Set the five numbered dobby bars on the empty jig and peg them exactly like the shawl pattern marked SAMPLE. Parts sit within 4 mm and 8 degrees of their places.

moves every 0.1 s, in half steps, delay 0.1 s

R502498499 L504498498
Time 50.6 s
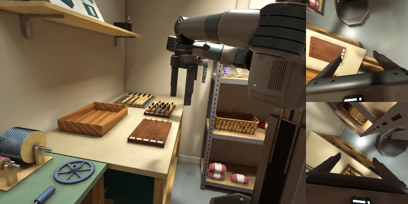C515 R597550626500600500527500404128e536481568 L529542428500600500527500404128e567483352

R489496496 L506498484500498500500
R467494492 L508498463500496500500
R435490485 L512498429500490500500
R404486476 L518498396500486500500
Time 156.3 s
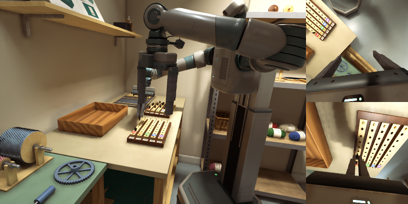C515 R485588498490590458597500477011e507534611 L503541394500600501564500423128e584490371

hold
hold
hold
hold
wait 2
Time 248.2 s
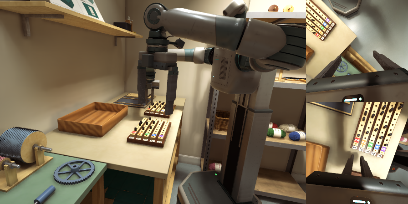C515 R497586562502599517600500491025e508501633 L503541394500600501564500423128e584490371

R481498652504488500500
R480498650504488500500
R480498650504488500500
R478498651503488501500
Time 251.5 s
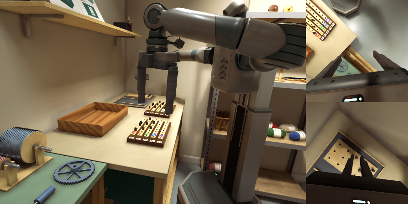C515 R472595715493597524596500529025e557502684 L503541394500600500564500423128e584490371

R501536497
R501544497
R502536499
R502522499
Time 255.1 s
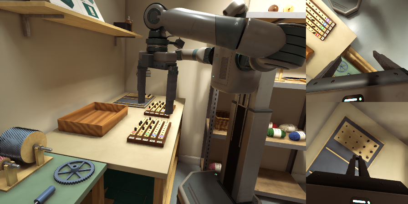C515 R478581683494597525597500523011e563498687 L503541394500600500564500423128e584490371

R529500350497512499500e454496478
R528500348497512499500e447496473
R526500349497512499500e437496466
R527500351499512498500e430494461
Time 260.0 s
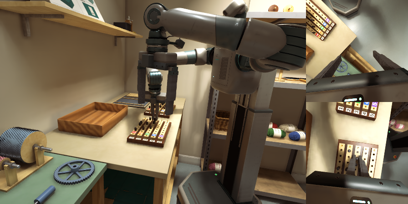C515 R507596514506597524597500478011e499512580 L503541394500600501564500423128e584490371

hold
R503502501
hold
hold
R501500502500500500514
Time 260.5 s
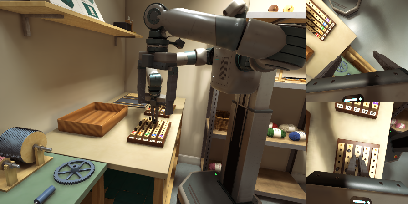C515 R507598514505597524597500478011e499513580 L503541394500600501564500423128e584490371

hold
hold
hold
R504486503
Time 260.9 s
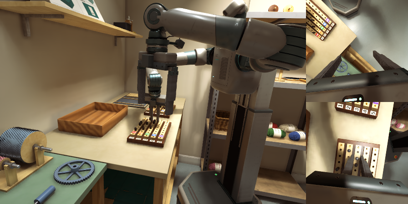C515 R507599514505597525597500478025e499513580 L503541394500600501564500423128e584490371

R504464503e497476499
R501444511e495460512
R497434526
R493440555498500501500
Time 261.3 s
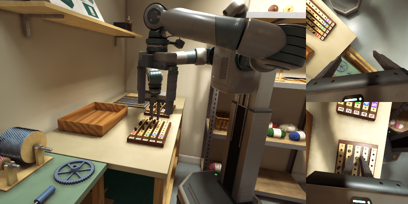C515 R507593514505597524598500478025e499510580 L503541394500600501564500423128e584490371

R490454589497500499500
R485470619496500500500
R483482638496500500500
R482490645496500500500e520482646
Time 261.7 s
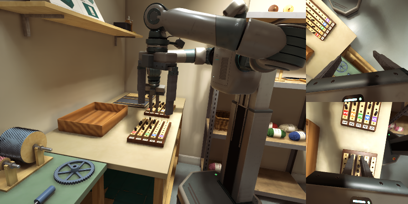C515 R505586528505597523598500478025e498505593 L503541394500600501564500423128e584490371

R482494645496500500500e529484646
R482496645494500501500
R483498647
R483498647495500503500
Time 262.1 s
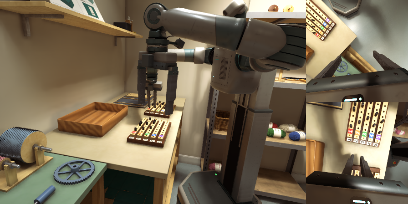C515 R502586550505598519598500478025e502502618 L503541394500600501564500423128e584490371

R483498647495500503500
R481498647495500503500
R483498647494500501500e582494631
R483500647494500501500e587488622
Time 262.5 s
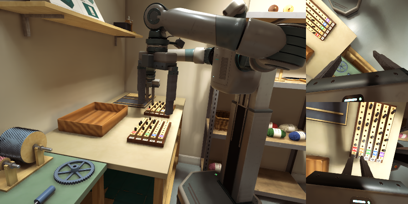C515 R498585574504599516598500478025e512502641 L503541394500600501564500423128e584490371

R483500647494500501500
R481500647495500503500
R481498647495500503500
R483498647495500503500
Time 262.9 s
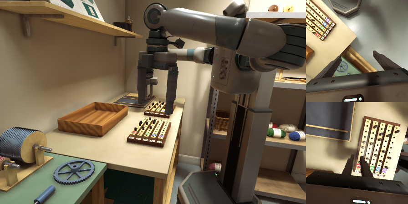C515 R495586597503599512598500478025e527500661 L503541394500600501564500423128e584490371

R482498645
R482498645495500503500
R482498645
R483498647495500503500
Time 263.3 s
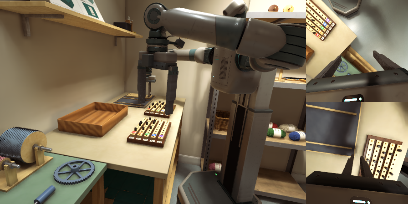C515 R491586620502600509598500478025e542500675 L503541394500600501564500423128e584490371

R482498645495500503500e572494543
R483498647495500503500
R482498645495500503500
R482500645495500503500
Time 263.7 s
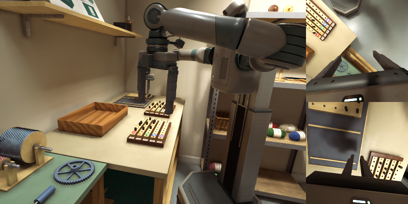C515 R488586643501600505598500478025e556500683 L503541394500600501564500423128e584490371

R482502645
R482510645496500502500
R481518643496500502500
R484530639496500502500
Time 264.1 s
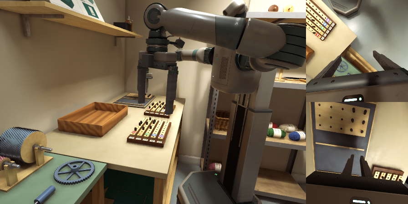C515 R484587666501600502598499478025e563500687 L503541394500600500564500423128e584490371

R483538633
R486540616499500503500
R488534590e480508492
R494524561e483502493
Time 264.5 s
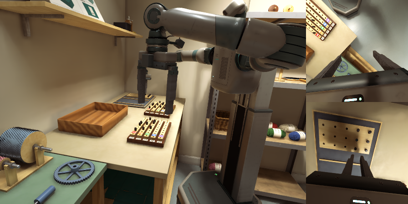C515 R481593686501600500598499478025e563502687 L503541394500600500564500423128e584490371

hold
hold
hold
hold
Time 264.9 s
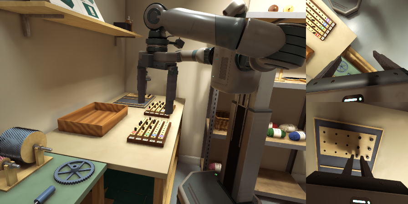C515 R480595692500600500598500478025e562502686 L503541394500600500564500423128e584490371

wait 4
R501496497
hold
hold
R504514498
R504532498
R504544498
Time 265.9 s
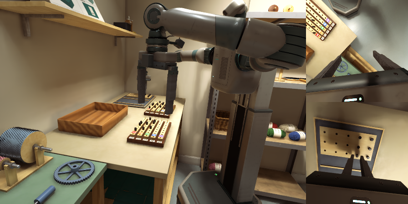C515 R480596692500600500598500478025e562502686 L503541394500600500564500423128e584490371

R502544499
R502530499
hold
hold
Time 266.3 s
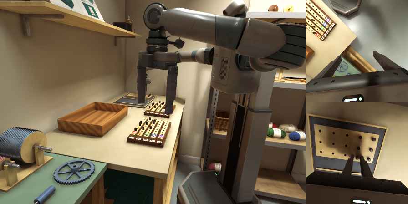C515 R480603692500600500598500478025e560504685 L503541394500600500564500423128e584490371

R502498499498502501483
hold
R502498499
R502498499500500500500
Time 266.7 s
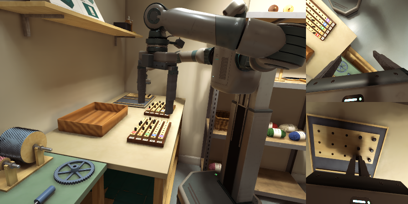C515 R480603692500600500597500478011e560504685 L503541394500600500564500423128e584490371

R502498499500500500496
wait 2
R504476498
R504452498
R502426495
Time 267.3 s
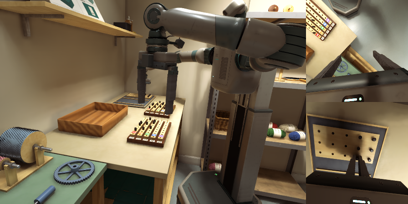C515 R480602692500600500597500478011e560504685 L503541394500600500564500423128e584490371

R502412486
R506416457
R511426428
R515442395
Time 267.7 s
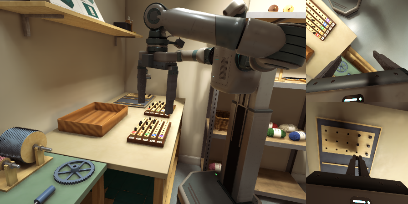C515 R481589689500600500597500477011e563501687 L503541394500600500564500423128e584490371

R518454373
R521466361
R520478354e481490494 Le495500503
R521486352
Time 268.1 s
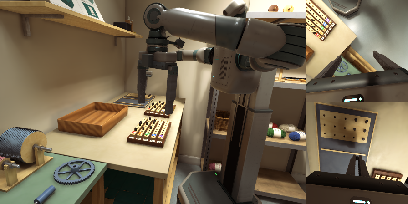C515 R483583669500600500597500477011e566500688 L503541394500600500564500423128e584490371

R520494350
R522496349
R522498349
R521498352
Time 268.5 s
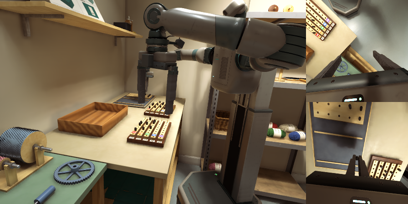C515 R486582645500600500597500477011e561499686 L503541394500600500564500423128e584490371

R521498352e429498464
R521498352e421496456
R521498352e415492450
R523498351e414498442
